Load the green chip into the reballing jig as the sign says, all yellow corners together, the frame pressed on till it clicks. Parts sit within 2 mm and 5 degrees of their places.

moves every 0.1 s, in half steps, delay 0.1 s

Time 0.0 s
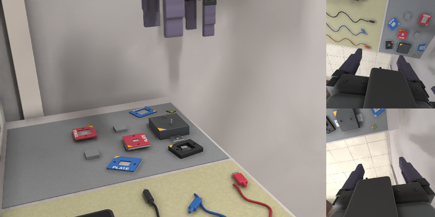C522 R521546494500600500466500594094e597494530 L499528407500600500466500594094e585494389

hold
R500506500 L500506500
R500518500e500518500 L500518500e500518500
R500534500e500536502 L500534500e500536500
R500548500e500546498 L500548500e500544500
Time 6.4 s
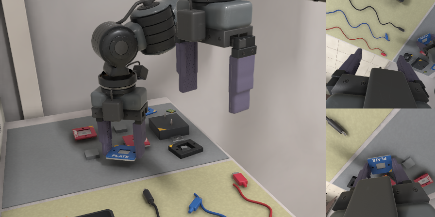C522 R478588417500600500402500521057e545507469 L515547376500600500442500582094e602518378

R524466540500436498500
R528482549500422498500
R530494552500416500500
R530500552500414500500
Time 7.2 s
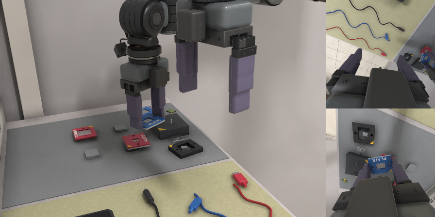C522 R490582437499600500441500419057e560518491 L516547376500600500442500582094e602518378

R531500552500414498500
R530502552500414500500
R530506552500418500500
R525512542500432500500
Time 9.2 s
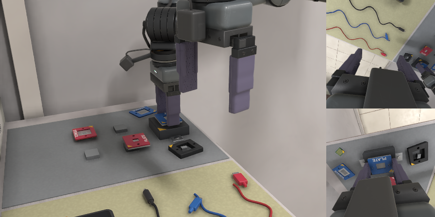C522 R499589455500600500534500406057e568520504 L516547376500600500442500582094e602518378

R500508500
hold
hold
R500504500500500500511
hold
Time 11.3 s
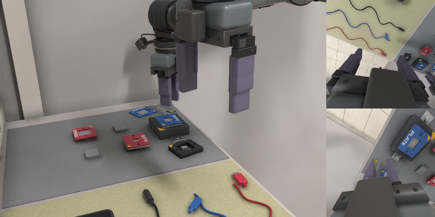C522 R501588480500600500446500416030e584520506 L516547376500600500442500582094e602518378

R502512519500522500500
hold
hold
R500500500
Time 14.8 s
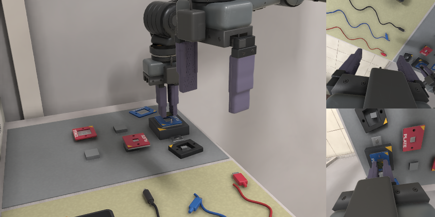C522 R499586455500600500406500466016e576520502 L515547376500600500442500582094e602518378

R500506500
R500510502
R500512502
R500510500
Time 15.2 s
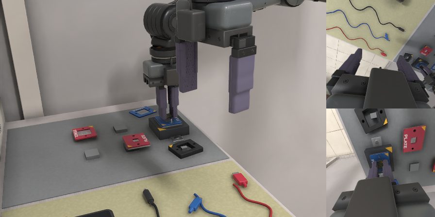C522 R500587455500600500406500466016e576520502 L515547376500600500442500582094e602518378

R500508500
R500504500500500500515
R500502500
hold
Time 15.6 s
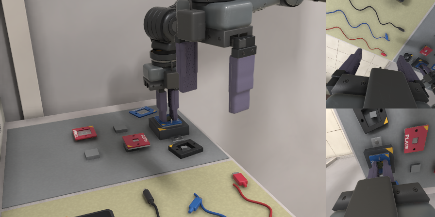C522 R500588455500600500406500466016e575520502 L515547376500600500442500582094e602518378

hold
hold
hold
R498490500
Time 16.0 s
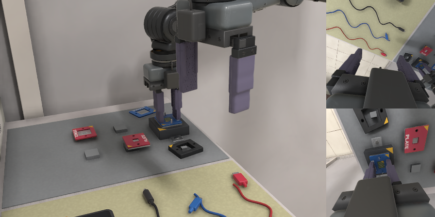C522 R500588455500600500406500466030e575520502 L516547376500600500442500582094e602518378

R498478502500500500540
R497470505500498500540
R493470515500494500540
R480480536500488500540
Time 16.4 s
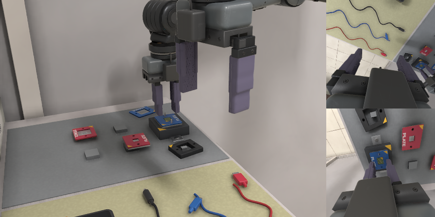C522 R499583455500600500406500465032e576520502 L516547376500600500442500582094e602518378

R466494560500480500533
R456510578500474500500
R451522583500472500500
R451530581500474500500
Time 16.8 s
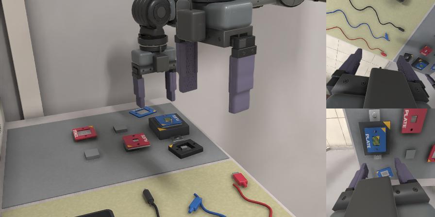C522 R491584469500600500413500450072e575520501 L516547376500600500442500582094e602518378

R459534575502476500500
R472526551502484500500e481498512
R483516529500492500500e493500505
Re496500501
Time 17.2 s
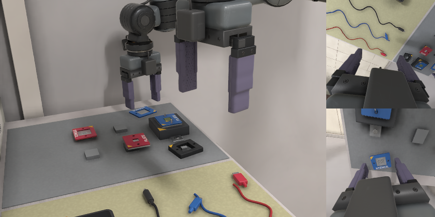C522 R483590483501600500422501438072e569520503 L515547376500600500442500582094e602518378

hold
R500500502
hold
hold
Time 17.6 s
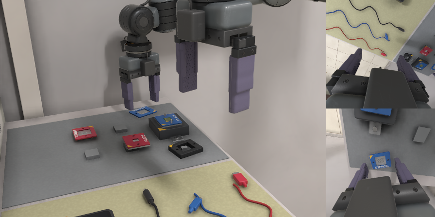C522 R483590484500600500422500437072e568520503 L515547376500600500442500582094e602518378

hold
R500508498
R500518498
R500522500
R500520502
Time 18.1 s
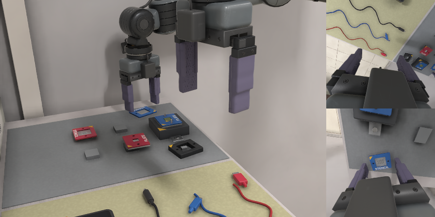C522 R483592483500600500422500437072e568520504 L516547376500600500442500582094e602518378

R500514500
R500510500
hold
hold
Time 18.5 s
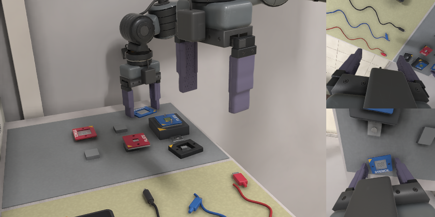C522 R483596484500600500422500437072e567520505 L516547376500600500442500582094e602518378

R500500500500498500479
hold
hold
hold
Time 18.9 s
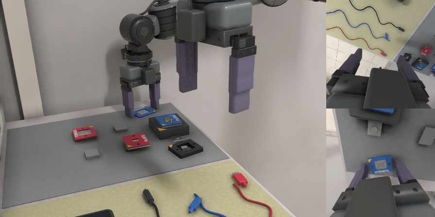C522 R483596484500600500423500437072e567520505 L516547376500600500442500582094e602518378

hold
hold
hold
hold
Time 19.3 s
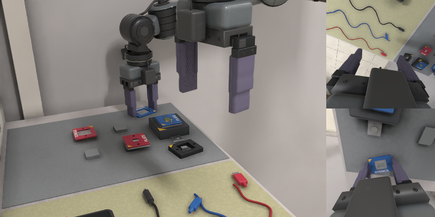C522 R483596484500600500423500437057e567520505 L515547376500600500442500582094e602518378

R500500500500500500493
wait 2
R500484500
R500464500500502500500
R500448498500504500500
R503442495500508500500
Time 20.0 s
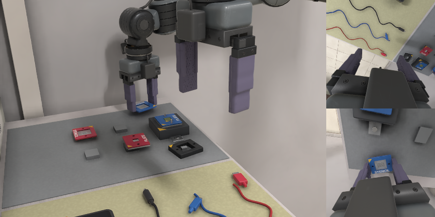C522 R483590484500600500422500438057e568520504 L516547376500600500442500582094e602518378

R510454484500528500500
R517470471500552500500
R523486460500574500500
R526496455500586500500
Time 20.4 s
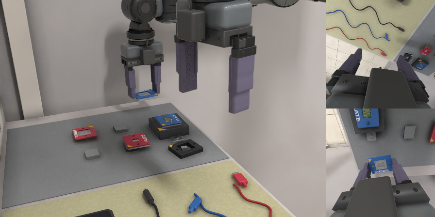C522 R485581479500600500407500462057e572520501 L515547376500600500442500582094e602518378

R527500453500590500500
R527502451500592500500
R529502451500592498500
R529500451500592498500
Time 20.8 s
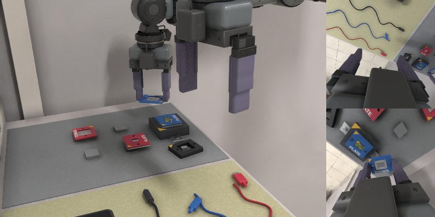C522 R491582469500600500405500530057e575520502 L515547376500600500442500582094e602518378

R527500451500590500500
R527504453500588500500
R524510458500578500500
R518516467500562500500
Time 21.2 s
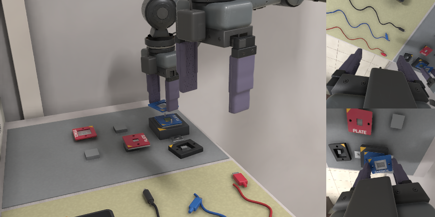C522 R498582458500600500444500583057e575520502 L516547376500600500442500582094e602518378

R511514480500538500500
R504510493500516500500
R500506500
R500502500
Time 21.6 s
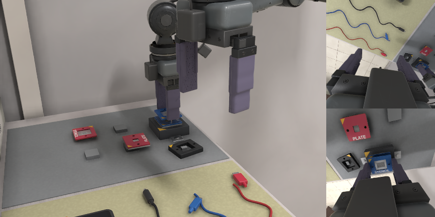C522 R499585454500600500466500594057e575520499 L516547376500600500442500582094e602518378

hold
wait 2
R500504502
R502506502
R502508500
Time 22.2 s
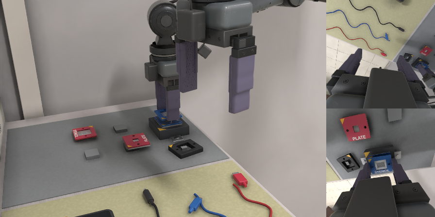C522 R499585455500600500466500594057e575520499 L515547376500600500442500582094e602518378

R500512498
R500512500
R500510500
R500508500
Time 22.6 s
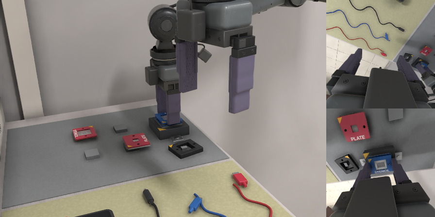C522 R500588455500600500466500594057e576520498 L515547376500600500442500582094e602518378

hold
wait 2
R502502500500500500511
hold
hold
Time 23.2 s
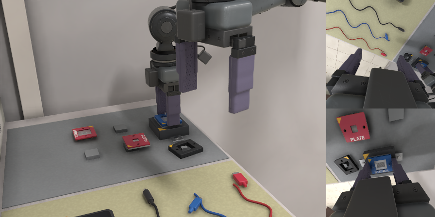C522 R500588454500600500466500594057e576520498 L515547376500600500442500582094e602518378

hold
hold
hold
R498494502
R500482502
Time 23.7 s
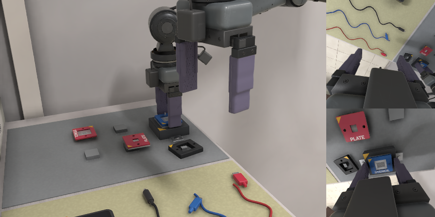C522 R500589454500600500466500594068e576520498 L515547376500600500442500582094e602518378

R501470496500500500495
R505466489500498500500
R510474465500492500500
R520488437500486500500
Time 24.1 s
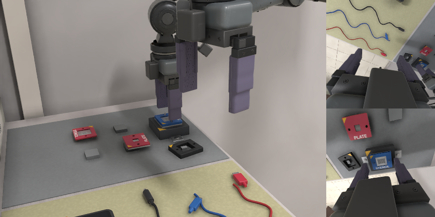C522 R500583454500600500465500594068e575520500 L515547376500600500442500582094e602518378

R529500416500480500500
R532510409500478500500
R528522420498482500500
R518530445498488500500
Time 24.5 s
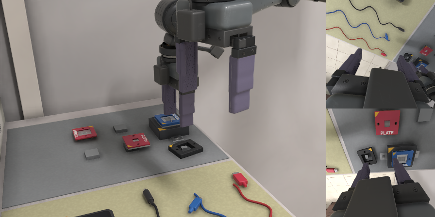C522 R506583437500600501453499588063e571520496 L516547376500600500442500582094e602518378

R511530470
R502522490500498500500
R500512500
hold
